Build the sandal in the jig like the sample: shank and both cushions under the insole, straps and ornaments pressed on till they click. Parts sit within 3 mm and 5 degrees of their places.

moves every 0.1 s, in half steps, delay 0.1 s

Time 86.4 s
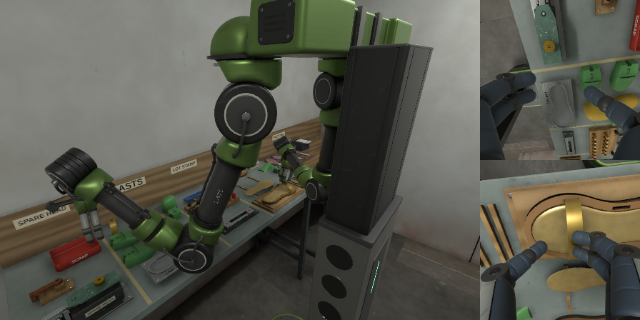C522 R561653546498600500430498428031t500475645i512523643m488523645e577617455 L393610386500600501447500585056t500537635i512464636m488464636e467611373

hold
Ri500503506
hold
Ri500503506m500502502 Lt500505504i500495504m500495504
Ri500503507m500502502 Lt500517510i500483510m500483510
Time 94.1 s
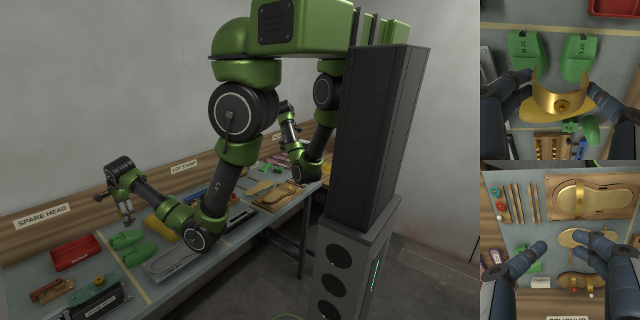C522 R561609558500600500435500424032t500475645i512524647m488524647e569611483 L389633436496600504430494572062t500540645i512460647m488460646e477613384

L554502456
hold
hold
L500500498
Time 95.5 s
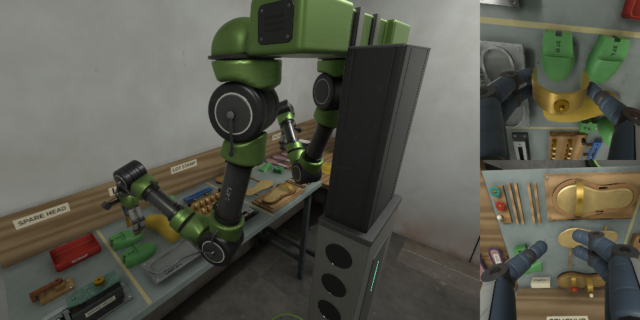C522 R561609558500600500435500424032t500475645i512524647m488524647e569611483 L398634428497600503429495570062t500540645i512460647m488460646e484615381

B498492500
B497485500
B497479500
B495473500
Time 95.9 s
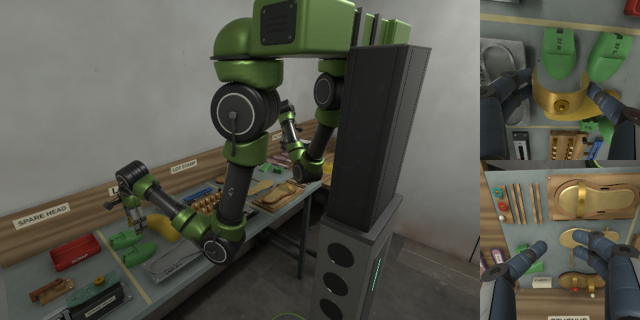C522 R564609560500600500435500424032t500475645i512524647m488524647e573611486 L401634430497600503429495570062t500540645i512460647m488460646e488615384

B494468500
B493462500
B492457499
B491452499
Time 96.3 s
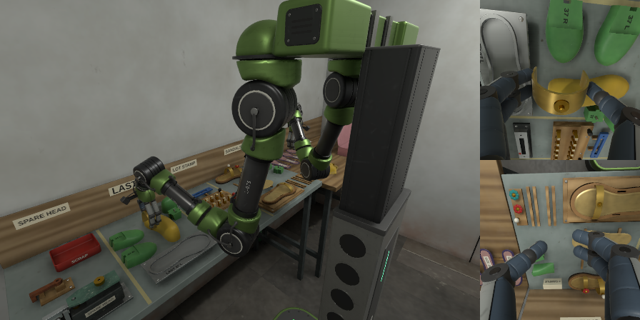C522 R576609569500600500435500424032t500475645i512524647m488524647e586611496 L413634439497600503429495570062t500540645i512460647m488460646e501615393

B490448500
B490444500
B489441500
B488437499
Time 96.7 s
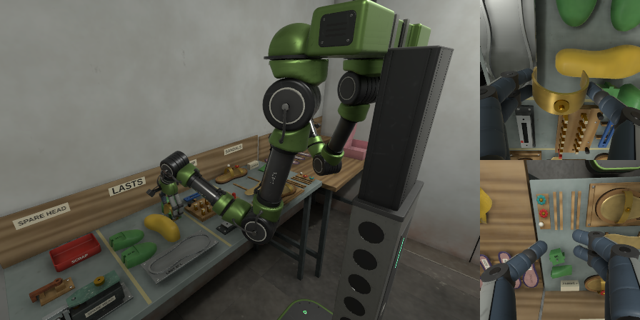C522 R595609582500600500435500424032t500475645i512524647m488524647e606611509 L432634452497600503429495571062t500540645i512460647m488460646e521615407

B488434500
B488432500
B487431500
B486429499
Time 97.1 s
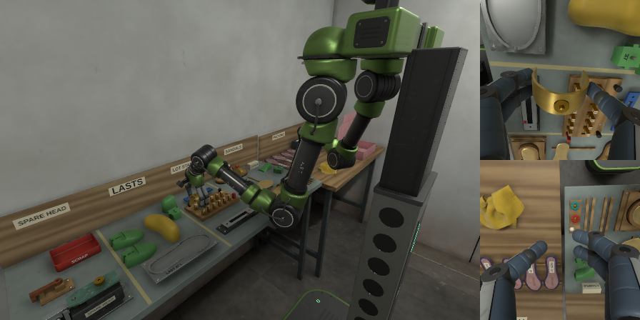C522 R619609598500600500435500424032t500475645i512524647m488524647e630611526 L456634469497600503429495571062t500540645i512460647m488460646e545615423

B487428499
B487428499
B487429500
B487430500
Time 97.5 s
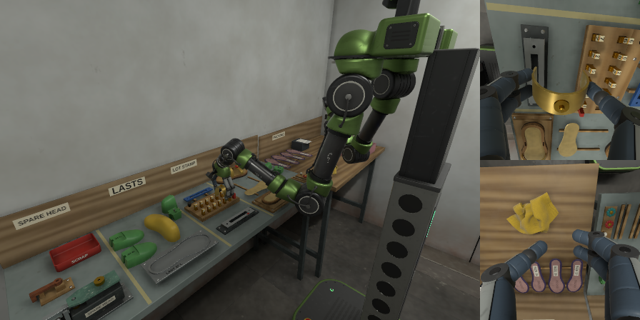C522 R645609616500600500435500424032t500475645i512524647m488524647e655611544 L482634487497600503429495571062t500540645i512460647m488460646e570615441

L500498498 B487431500
B487433499
B488435499
B489438499
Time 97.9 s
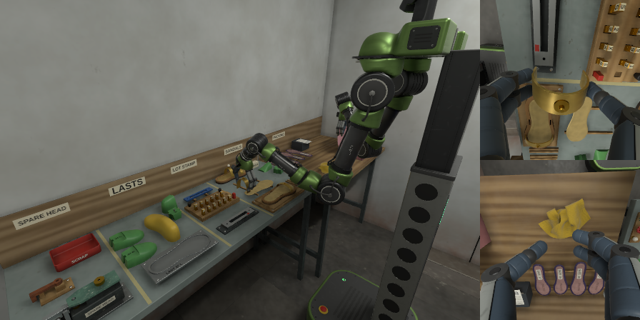C522 R670609633500600500435500424032t500475645i512524647m488524647e680611560 L506634504497600503430495571062t500540645i512460647m488460646e594615458

B489441500
B489445500
B490450500
B492454500
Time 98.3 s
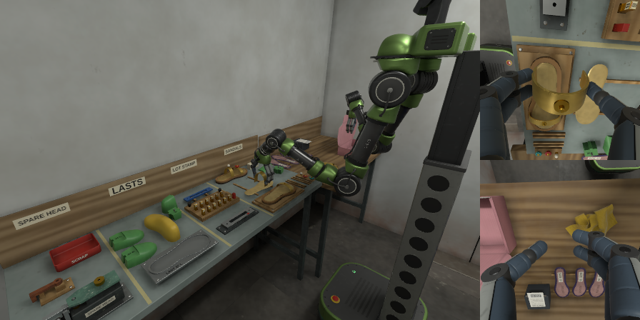C522 R690609648500600500435500424032t500475645i512524647m488524647e700611574 L527634519497600503430495571062t500540645i512460647m488460646e614615472

B493459500
B494464500
B494470500
B495476500
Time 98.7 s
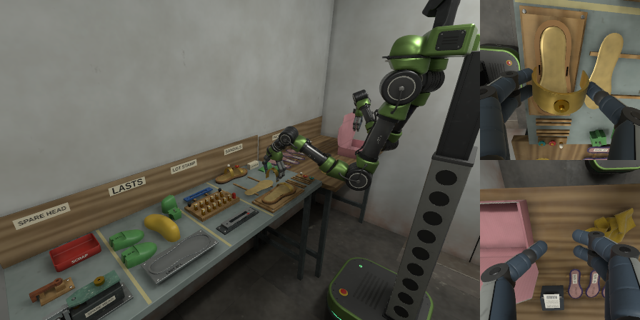C522 R704609657500600500435500424032t500475645i512524647m488524647e713611583 L541634529497600503430495571062t500540645i512460647m488460646e627615481

B496482499
B498488499
B499493500
hold
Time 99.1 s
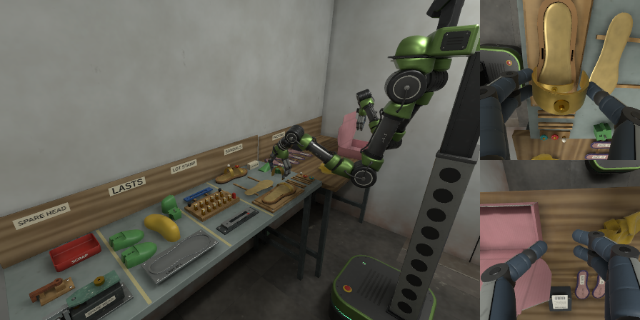C522 R711609661500600500435500424032t500475645i512524647m488524647e718611586 L547634533497600503430495571062t500540645i512460647m488460646e632615485

hold
hold
hold
hold
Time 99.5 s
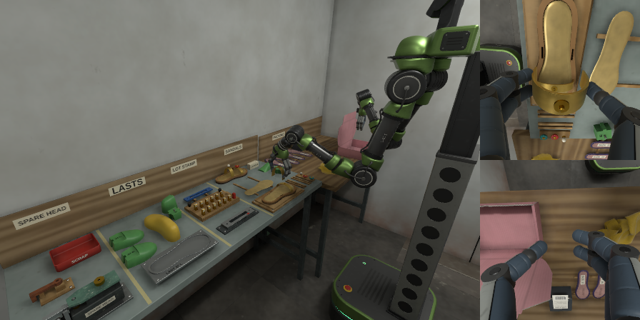C522 R710609661500600500435500424032t500475645i512524647m488524647e718611586 L546634533497600503430495571062t500540645i512460647m488460646e632615485

hold
hold
hold
L500504496
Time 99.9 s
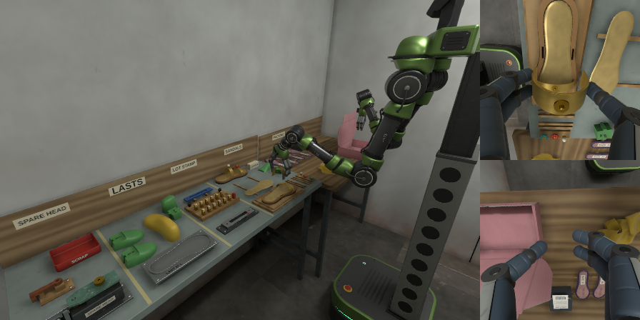C522 R710609661500600500435500424032t500475645i512524647m488524647e718611586 L547634533497600503430495571062t500540645i512460647m488460646e632615485

L500526488
L498552478500498500500
L500576478502496500500
L500586486
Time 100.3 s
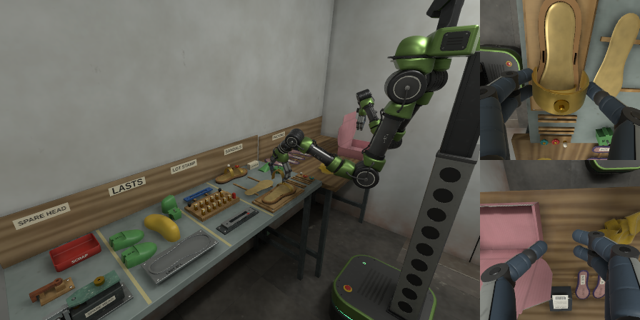C522 R710609661500600500435500424032t500475645i512524647m488524647e718611586 L546641530497600503429495570062t500540645i512460647m488460646e635616483

L500580494
L500562498500498502500
L502536498
L502516498t500473495
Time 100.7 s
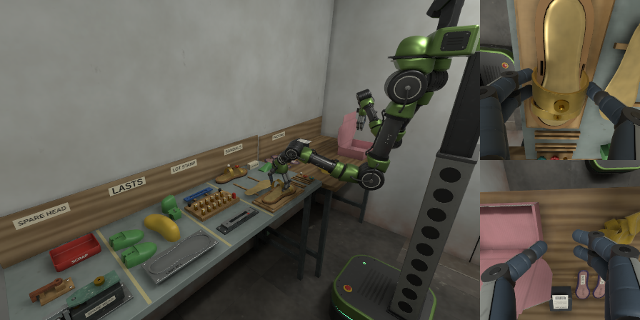C522 R710609661500600500435500424032t500475645i512524647m488524647e718611586 L546653530496600504428495569062t500540645i512460647m488460646e638616481

hold
hold
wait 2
L494504500
L490510502500502500500
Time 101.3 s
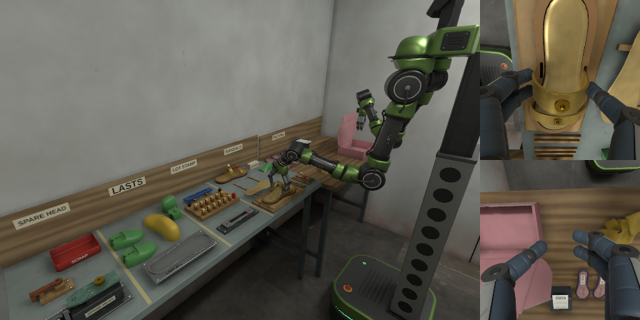C522 R710609661500600500435500424032t500475645i512524647m488524647e718611586 L546654530496600504428495569063t500540645i512460647m488460646e638616481

L490510502
hold
hold
hold
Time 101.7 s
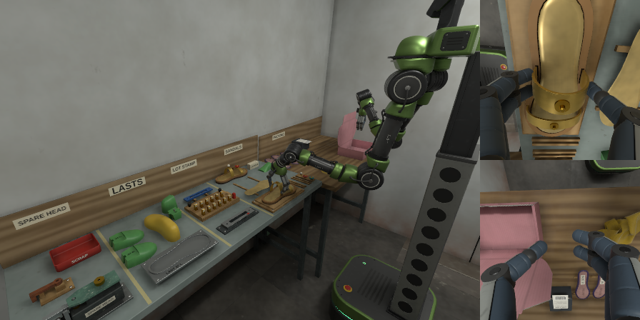C522 R710609661500600500435500424032t500475645i512524647m488524647e718611586 L544656530496600504429495570063t500540645i512460647m488460646e637616482

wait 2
L500502498
L500506498
L500508498
L502508498
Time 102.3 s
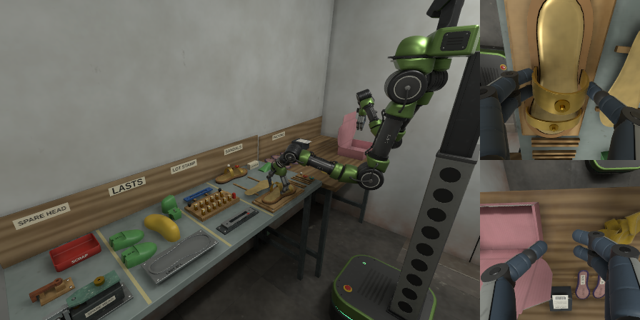C522 R710609661500600500435500424032t500475645i512524647m488524647e718611586 L544656530496600504429495570063t500540645i512460647m488460646e637616482

L502506498
hold
hold
hold
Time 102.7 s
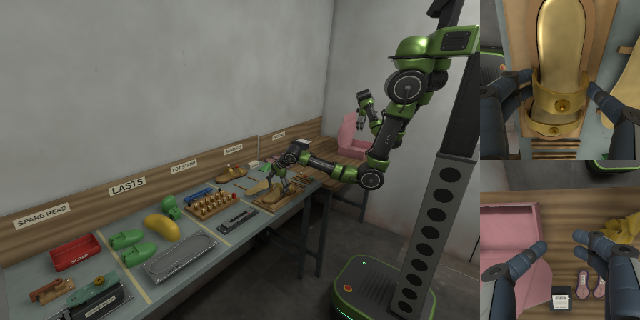C522 R710609661500600500435500424032t500475645i512524647m488524647e718611586 L544657530496600504429495570063t500540645i512460647m488461646e637616481

L502504498t500468492i500528494m500528494
L502510498t500461488i500533491m500533491
L502516498t500460487
L500518498i500534491m500533491
L500520498
